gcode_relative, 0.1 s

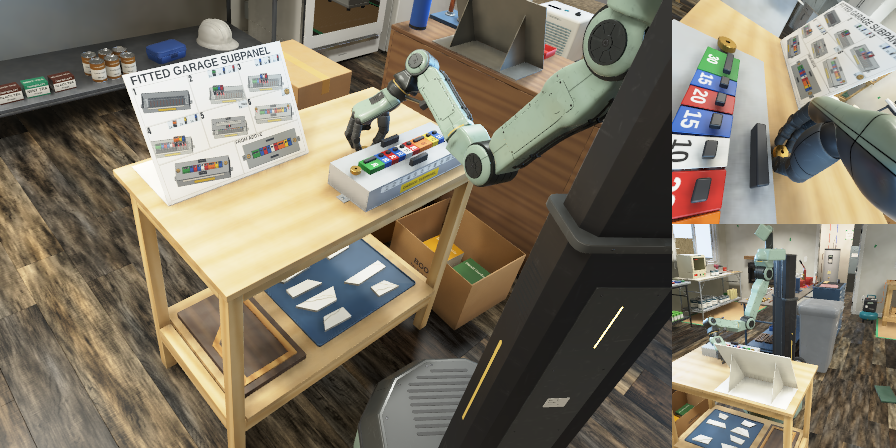R 549 291 26, 0 0 -100, -10 100 0, 18, tips 20 37 148, 31 73 150, 8 74 150, -13 49 74. Base. Camera -681 572 797, 75 -14 -64, -9 -99 10

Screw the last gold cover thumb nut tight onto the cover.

G91 G1 X1.3 Y-8.3 Z17.0 A0.0 B0.0 C-1.5 S3.0
M100 (ring) 0.0 1.0 -1.1
